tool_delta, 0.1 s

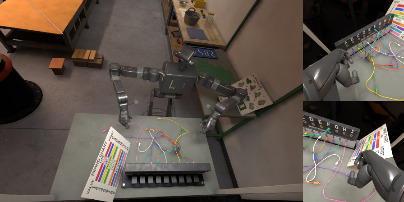R -16 1003 462, 35 93 -5, -14 0 -99, 14, tips 18 27 106, 17 68 107, 7 43 74, -10 40 66, -21 40 59. L 530 951 440, -35 94 5, 16 0 99, 14, tips 17 -27 106, 17 -68 108, 6 -44 74, -10 -41 66, -21 -39 60. Base. Camera 2057, 12 81 57, 99 -15 0

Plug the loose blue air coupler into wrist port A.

R500500500i500500500m500500500r500500500l500500500 L542473531497500509501t500500500i500500500m500500499r500500499l500500499 B500500500
